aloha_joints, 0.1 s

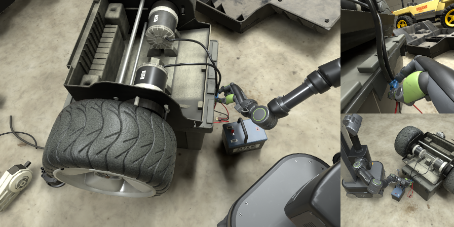R joints 99 54 43 122 -5 66 4, 530 -120 241, 67 47 -57, 62 -78 8, 8, tips 15 32 114, 21 62 112, 7 51 61, -12 48 55, -26 45 51. Torso joints 136. Camera 172 295 1119, 42 -23 -88, -63 -77 -10
[1.732, 0.943, 0.743, 2.122, -0.094, 1.154, 0.075, 0.10, 0.015, 0.032, 0.114, 0.021, 0.062, 0.112, 0.007, 0.051, 0.061, -0.012, 0.048, 0.055, -0.026, 0.045, 0.051, 0.136]

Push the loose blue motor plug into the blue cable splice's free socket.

[1.736, 0.953, 0.737, 2.129, -0.099, 1.152, 0.073, 0.00, 0.021, 0.058, 0.104, 0.022, 0.046, 0.107, 0.007, 0.051, 0.061, -0.012, 0.047, 0.055, -0.026, 0.045, 0.051, 0.136]
